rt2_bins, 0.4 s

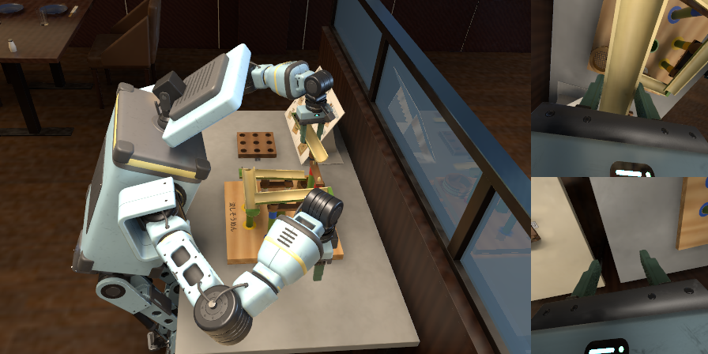R 413 -411 316, 6 4 -100, 12 99 5, 64. L 560 103 330, -1 0 -100, -100 -3 1, 47. Base. Camera 89 -1069 1193, 20 74 -64, 97 -22 5

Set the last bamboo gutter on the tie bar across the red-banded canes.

0 128 128 128 128 128 128 107 137 81 115 128 127 99 170 128 128 128
